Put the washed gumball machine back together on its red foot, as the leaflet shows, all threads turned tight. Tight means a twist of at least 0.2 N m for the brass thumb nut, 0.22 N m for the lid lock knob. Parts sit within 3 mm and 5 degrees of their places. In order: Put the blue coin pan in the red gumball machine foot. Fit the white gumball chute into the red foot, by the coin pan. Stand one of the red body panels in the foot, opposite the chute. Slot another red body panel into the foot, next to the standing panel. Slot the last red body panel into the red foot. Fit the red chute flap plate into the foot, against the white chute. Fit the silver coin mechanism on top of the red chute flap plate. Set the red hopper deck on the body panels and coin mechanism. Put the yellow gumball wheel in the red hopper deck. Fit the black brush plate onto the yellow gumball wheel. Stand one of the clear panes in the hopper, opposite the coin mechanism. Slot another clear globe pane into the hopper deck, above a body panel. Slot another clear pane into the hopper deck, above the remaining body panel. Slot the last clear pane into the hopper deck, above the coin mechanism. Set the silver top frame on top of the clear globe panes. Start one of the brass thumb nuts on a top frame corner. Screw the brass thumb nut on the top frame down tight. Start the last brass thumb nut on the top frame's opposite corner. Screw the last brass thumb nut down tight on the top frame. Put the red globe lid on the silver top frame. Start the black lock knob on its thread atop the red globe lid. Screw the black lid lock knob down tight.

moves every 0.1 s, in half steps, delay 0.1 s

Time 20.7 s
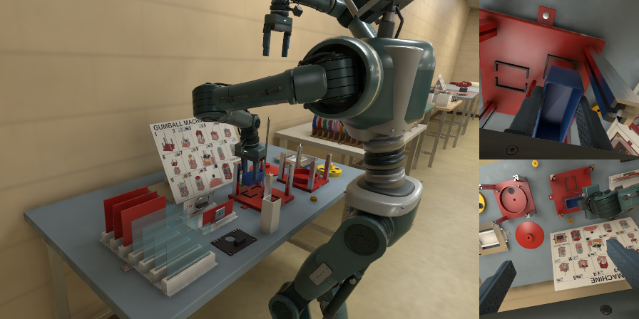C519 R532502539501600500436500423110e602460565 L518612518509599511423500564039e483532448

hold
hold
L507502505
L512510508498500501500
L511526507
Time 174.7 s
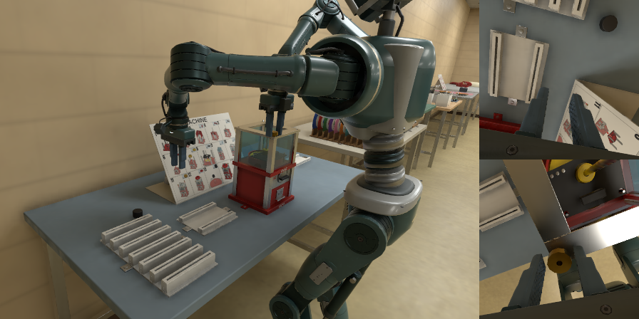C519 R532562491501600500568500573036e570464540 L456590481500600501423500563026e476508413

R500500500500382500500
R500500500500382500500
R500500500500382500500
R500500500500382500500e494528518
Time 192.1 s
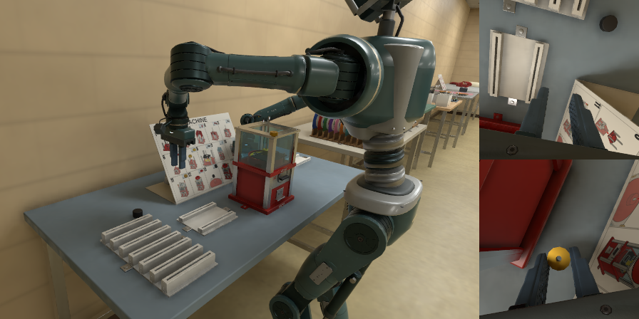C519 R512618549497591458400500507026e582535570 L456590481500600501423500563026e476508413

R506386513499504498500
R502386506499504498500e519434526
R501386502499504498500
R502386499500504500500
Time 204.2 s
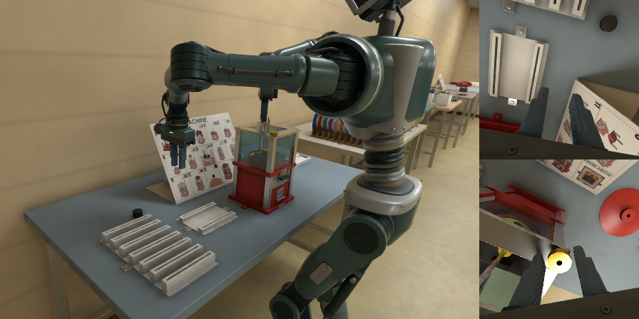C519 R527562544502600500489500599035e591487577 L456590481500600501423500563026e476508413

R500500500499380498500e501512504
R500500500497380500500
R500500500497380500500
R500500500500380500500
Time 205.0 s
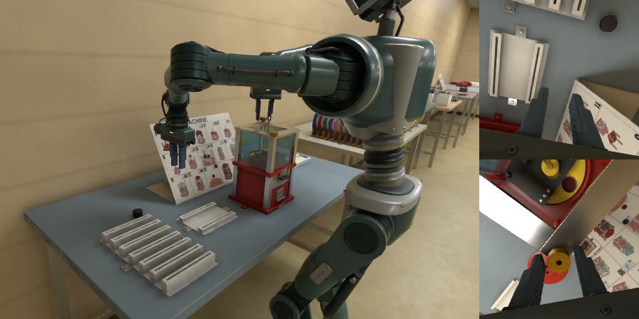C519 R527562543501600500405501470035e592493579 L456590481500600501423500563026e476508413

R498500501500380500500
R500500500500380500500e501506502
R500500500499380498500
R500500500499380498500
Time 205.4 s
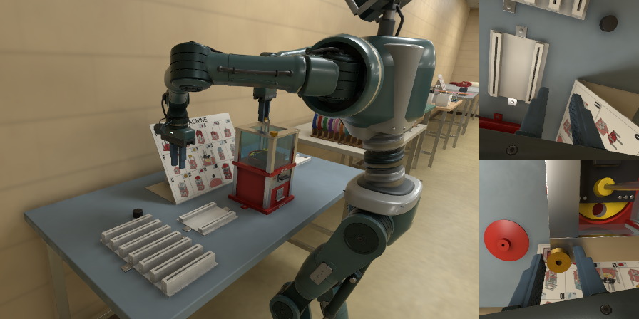C519 R527562544501600500462501407035e592496580 L456590481500600501423500563026e476508413

R500500500499388498500
R500500500500430500500
R500500500500474500500
hold
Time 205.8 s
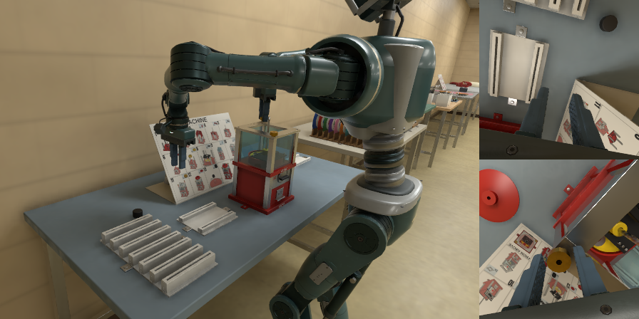C519 R527562544501600500525500403035e592498580 L456590481500600501423500563026e476508413

hold
R500500500500500500465
hold
hold
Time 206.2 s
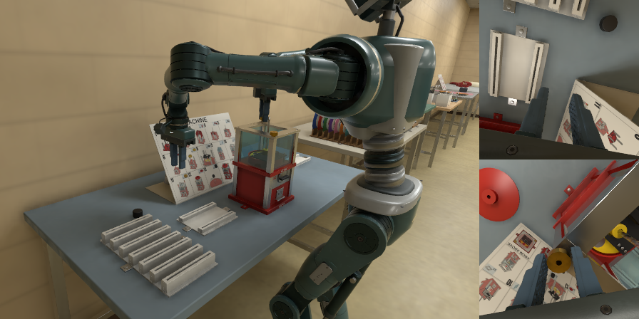C519 R527562544501600500526500403027e592498580 L456590481500600501423500563026e476508413

hold
R500500500500508500500
R500500500500550500500e503492500
R500500500501594502500
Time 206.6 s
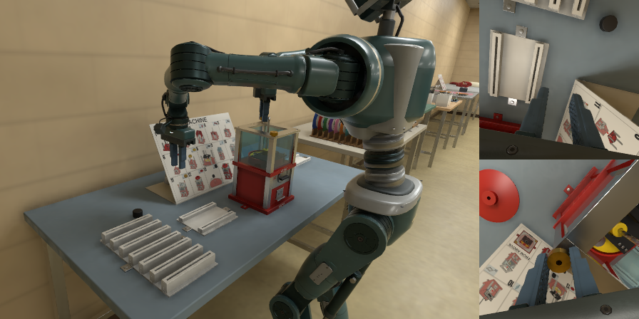C519 R527562544502600500520500402026e592498580 L456590481500600501423500563026e476508413

R500500500501616502500
R500500500501620502500e500486497
R500500500500620500500
R500500500500620500500
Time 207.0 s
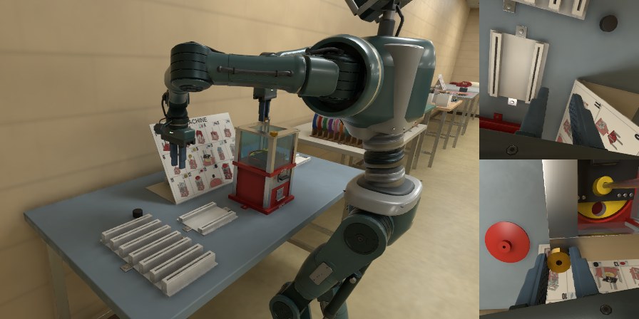C519 R527562544501600500441501420026e592496580 L456590481500600501423500563026e476508413

R500500500500620500500
R500500500502620499500e496486495
R500500500502620499500
R500500500503620500500
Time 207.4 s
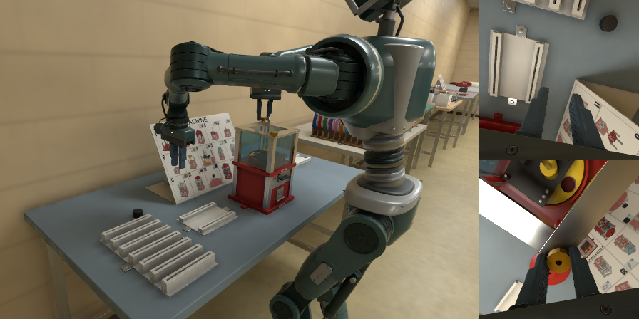C519 R527562544502600500400502495026e592494579 L456590481500600501423500563026e476508413

R500500500503620500500e498484494
R499500498501620502500
R499500498501620502500
R499500498500620500500e498482494
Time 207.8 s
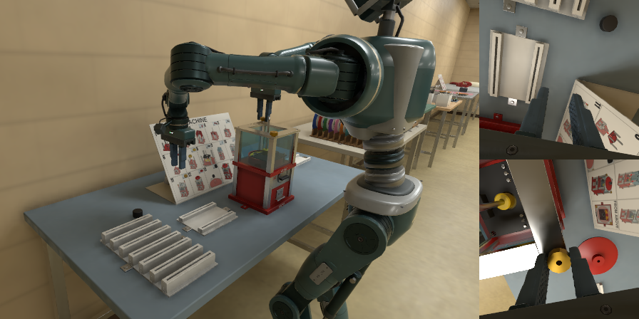C519 R527562544502600500432501574026e591491578 L456590481500600501423500563026e476508413

R499500498500620500500
R499500498501620502500
R499500498501620502500
R499500498503620500500e498480491
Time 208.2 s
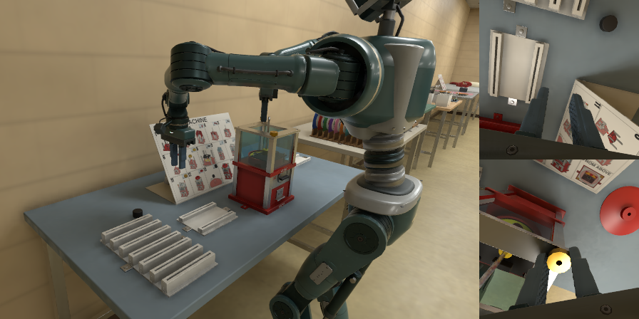C519 R527562544502600499514500599026e591487577 L456590481500600501423500563026e476508413

R499500498502620499500
R499500498502620499500
R499500498500620500500
R499500498501620502500e495476488
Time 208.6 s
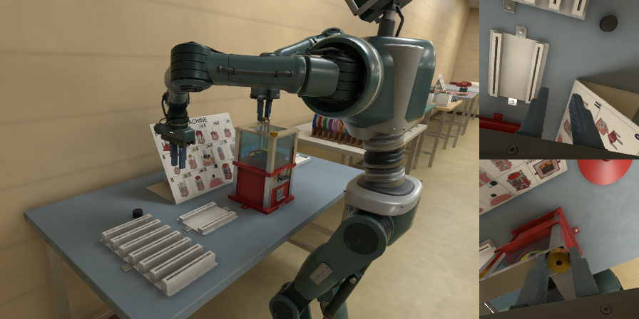C519 R527562544502600499585499552026e591484576 L456590481500600501423500563026e476508413

R499500498503620500500
R499500498500620500500
R499500498500620500500e496474485
R499500498500612500500
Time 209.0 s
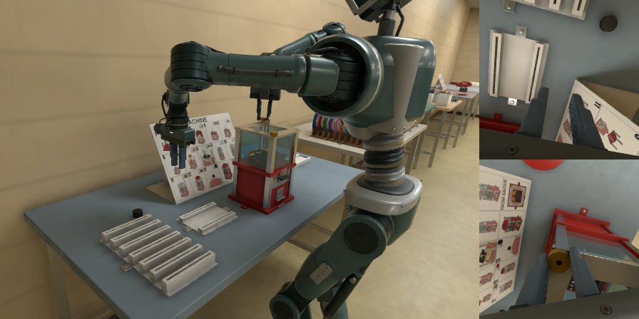C519 R527562544501600500594499467026e590479574 L456590481500600501423500563026e476508413

R499500498500572500500
R499500498500528500500
hold
hold
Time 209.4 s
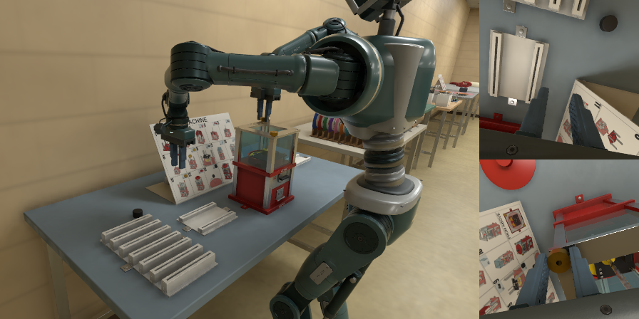C519 R527562544501600500572499430026e589475571 L456590481500600501423500563026e476508413

R499500498500498500510
hold
hold
hold
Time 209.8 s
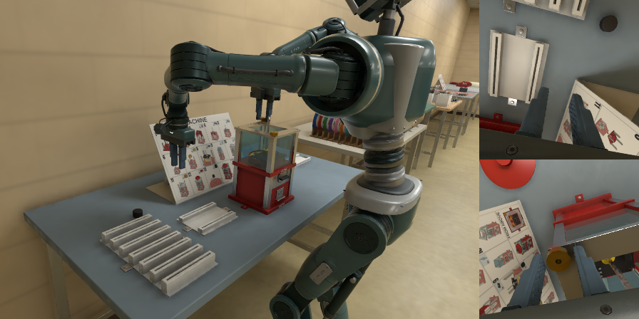C519 R527562543501600500572499431036e589475571 L456590481500600501423500563026e476508413

R501500502500492500500
R501500502500452500500
R500500500500408500500
R500500500500386500500
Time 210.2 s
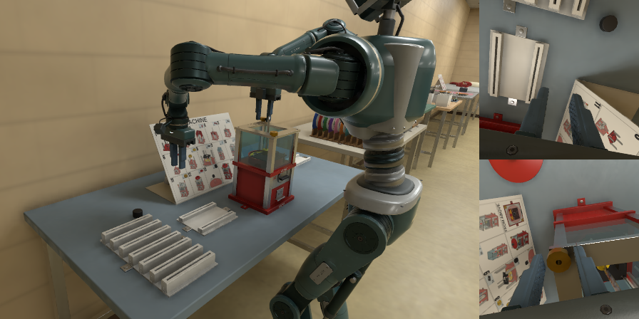C519 R527562543501600500586499450036e590476572 L456590481500600501423500563026e476508413

R500500500499382498500
R500500500499382498500
R500502500500382500500e505516509
R500502500498380501500
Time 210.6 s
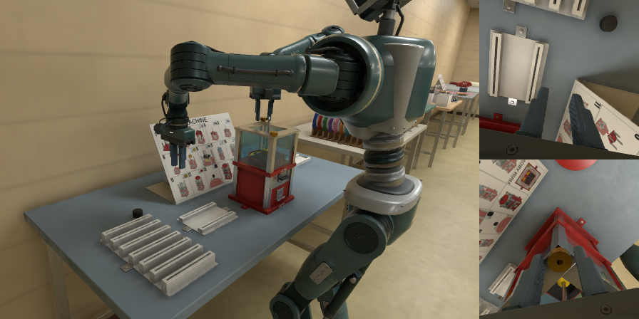C519 R527562543502600500594498533036e590482575 L456590481500600501423500563026e476508413

R500500500498380501500
R501500502499382498500
R500500500500382500500
R500500500500382500500e501512504
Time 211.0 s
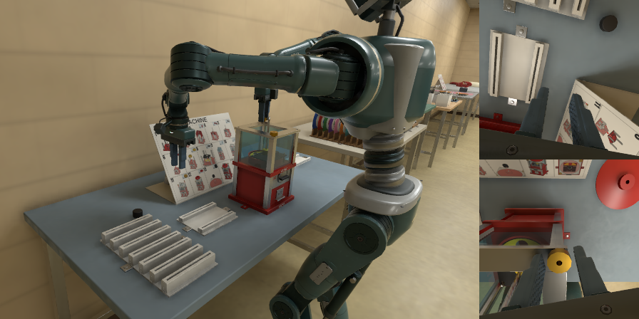C519 R527562544502600500535500594036e591486577 L456590481500600501423500563026e476508413

R500500500500380500500
R500500500499380498500
R500500500499382498500
R500500500500382500500e500510503
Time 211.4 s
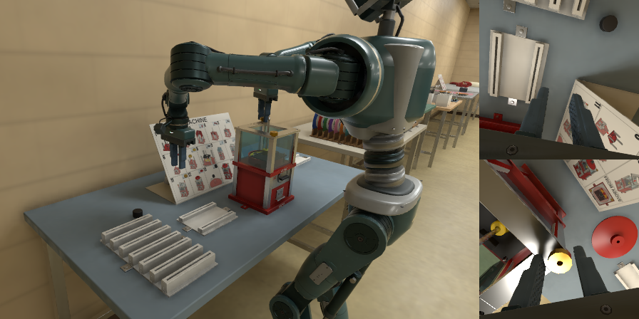C519 R527562543502600500450501587036e591489578 L456590481500600501423500563026e476508413

R500500500498382501500
R500500500497382500500
R501500502499382498500
R500500500500380500500e498510501
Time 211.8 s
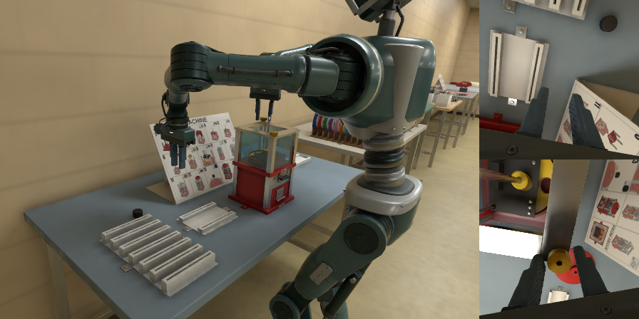C519 R527562544502600500402502518036e591492579 L456590481500600501423500563026e476508413

R499500498500380500500
R500500500500382500500
R501500502499382498500e503508503
R500500500499382498500
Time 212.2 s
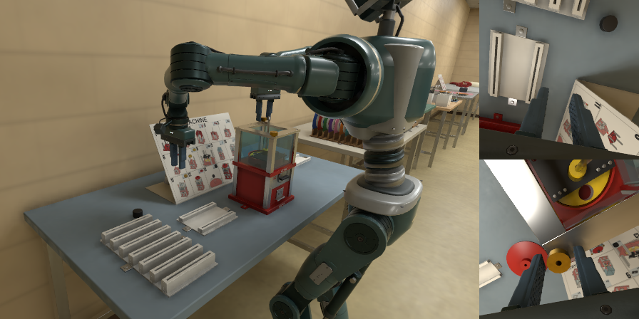C519 R527562543501600500423501436036e592495580 L456590481500600501423500563026e476508413

R500500500500390500500
R500500500500430500500
R500500500500472500500
hold
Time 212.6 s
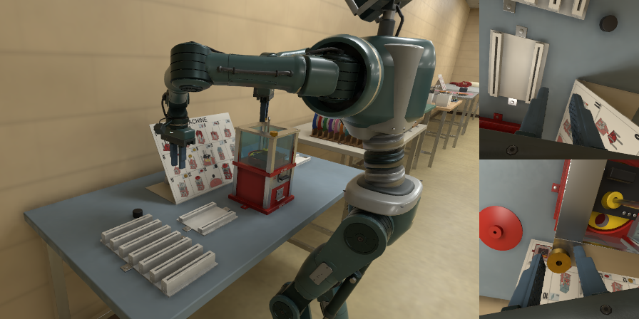C519 R527562544501600500476500403036e592497580 L456590481500600501423500563026e476508413

hold
R500500500500502500464
hold
hold
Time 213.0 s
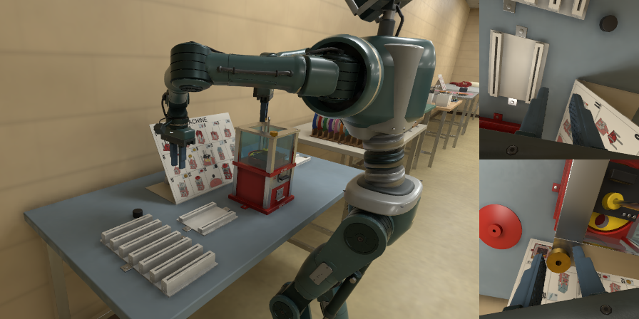C519 R527562543501600500476500403029e592497580 L456590481500600501423500563026e476508413

hold
R500500500500508500500
R500502500500548500500
R500502500500592500500e497490497
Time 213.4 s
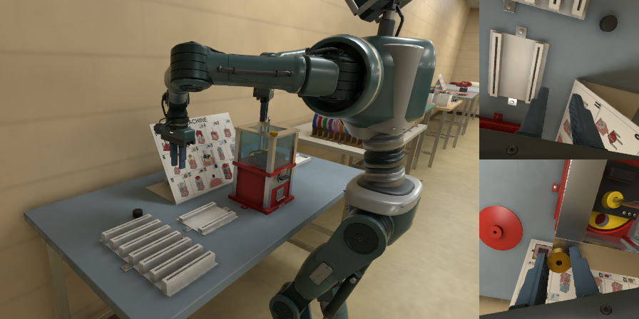C519 R527562544501600500470501404026e592497580 L456590481500600501423500563026e476508413

R500502500500614500500
R500502500500618500500
R500502500500618500500e500486497
R500502500503618500500
